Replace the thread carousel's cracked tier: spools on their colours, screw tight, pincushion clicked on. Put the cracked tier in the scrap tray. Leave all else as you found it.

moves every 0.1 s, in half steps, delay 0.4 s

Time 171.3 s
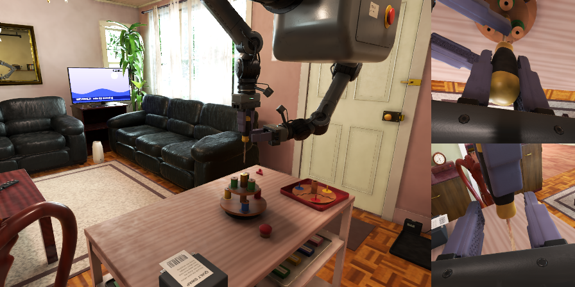C516 R526559489405505469469500595047e633498541 L525554489501600500421501439027e477434460

hold
hold
hold
R501500498500500500490 L499500502500500500522
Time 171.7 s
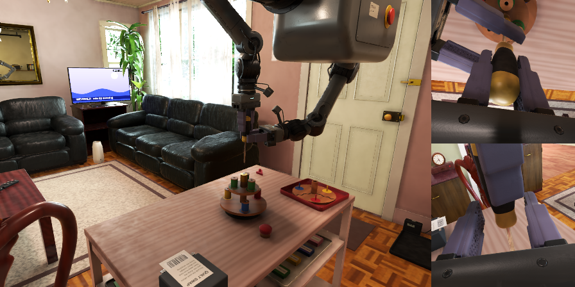C516 R523559488405505469469500595047e631500540 L525554489501600501421501439027e477434460

R501500498500500500490
hold
hold
hold
hold
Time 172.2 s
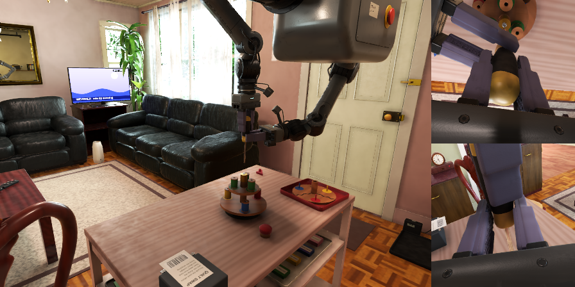C516 R523559489405505469469500595026e631500540 L525554489501600500421501439027e477434460

L501498498
L501488498
L500472500
L500448500
R500498500 L500430500
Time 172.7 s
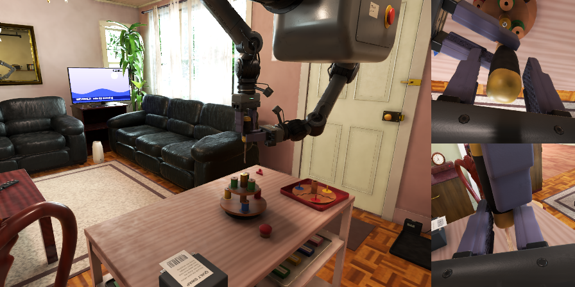C516 R523559488405505469469500595026e631500540 L525554489501600500421501439049e477434460

R504494502498502495500 L499430502
R512492503496508485500 L501442498500498500513
R525502507496516471500 L504466491500492500500
R536520508492520461500 L507486481500482500500
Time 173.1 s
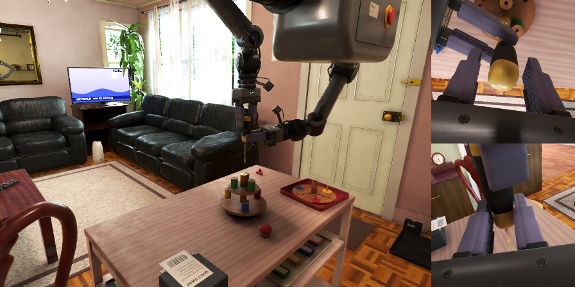C516 R523559488405505469469500595026e631500540 L525547489501600500421501439049e476429457

R544552510490526451500 L515496463500464500500e495498496
R551580509489530444500 L519502445499448502500e494502499
R556594509488530441500 L524510430497436501500e494512504
R557598509488530441500 L528520422498426499500e491526509
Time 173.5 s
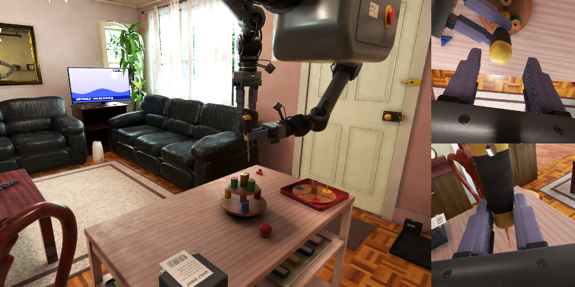C516 R526559489405516475475505597026e636496541 L525535488501600501423501437049e475421453

R558598508488530441500 L528544418500422500500
R559598506489532439500 L529566419500424500500
R561598507489532439500 L529580421500424500500
R562594505489530439500e454520509 L527586424500428500500
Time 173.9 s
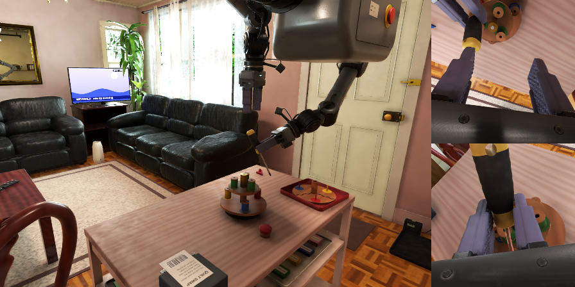C516 R537575491415552491502519598026e640494540 L529535477501600500451501413062e474422453

R564590506488528441500e443524509 L523586438498442499500e511616527
R561586507489528444500e433532502 L514586456498456499500e490642506
R553580505491526449500 L508586473500472500500e479644488
R544572505494522457500 L504588486500488500500e487618481
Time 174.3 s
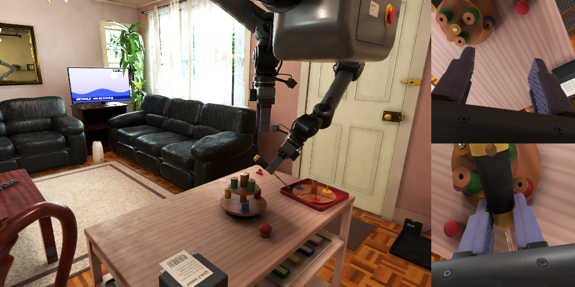C516 R551597492446584502534520592026e635498540 L535548459500600501508501400062e475436459

R532552502494514471500 L503590495500496500500e489606473
R518528500497508483500 L500590500e492592470
R507512499497504492500 L500588500e496582467
L499588502e495580460
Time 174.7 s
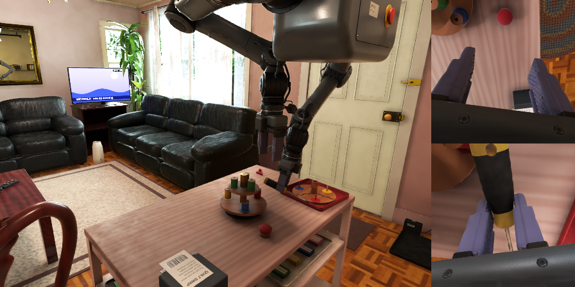C516 R563616494485599502559508581026e622505540 L539568449500600500541500409062e475464461

R502500501 L500588500e494580455
L500588500e499578451
L500586500e501574447
L500580500e503568446
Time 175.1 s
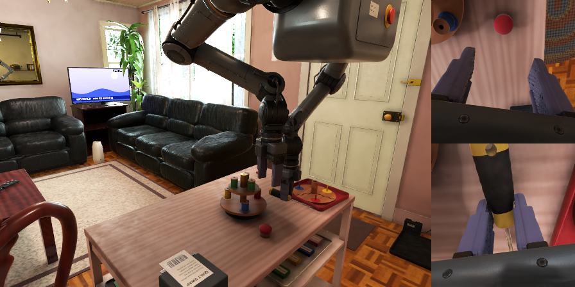C516 R568623494500600500566500576026e616510537 L539588448500600500543500410062e473485455

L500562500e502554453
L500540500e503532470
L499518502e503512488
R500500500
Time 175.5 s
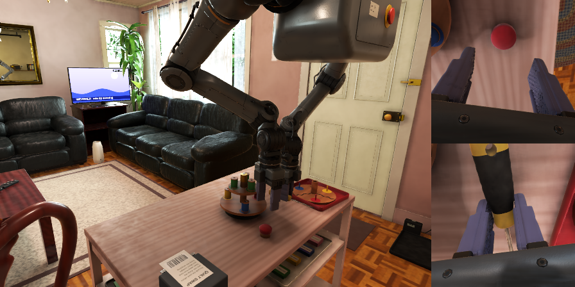C516 R568623494500600499565500576026e616510537 L540608448500600500543500410062e473503444

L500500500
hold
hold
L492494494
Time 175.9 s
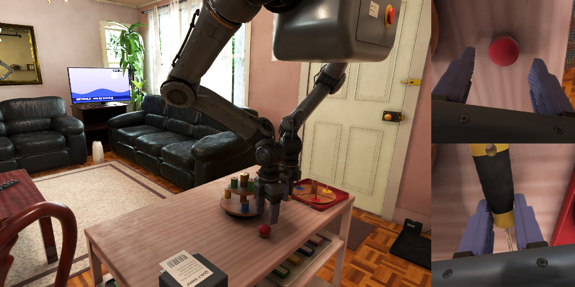C516 R568624494500600499565500576026e616510537 L539618448500600500543500410062e474511438

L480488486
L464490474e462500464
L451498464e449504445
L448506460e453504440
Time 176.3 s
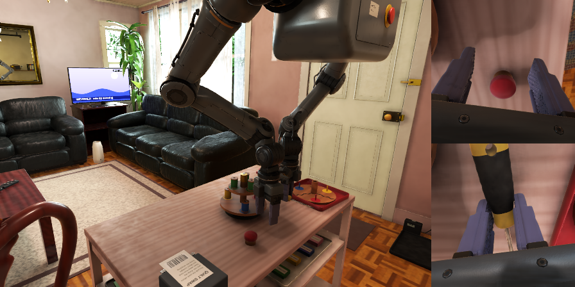C516 R568624494500600499565501576026e616510537 L539618448500600500543500410062e474511437

L457512469e462504445
R502498501501500498500 L477510483500500500500e481504465
L492504494e495502487
R499500502
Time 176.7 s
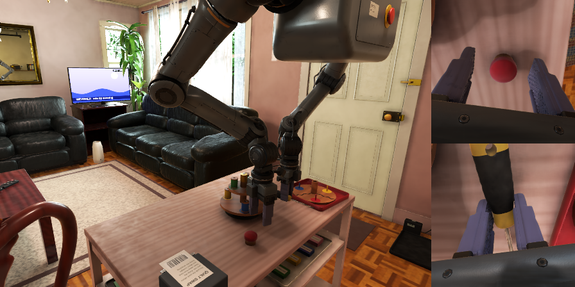C516 R568624494500600499565501576026e616510537 L532616442500600500543500410062e466510430

hold
hold
R501506498500498500500 L500510500
R503514499 L499522502
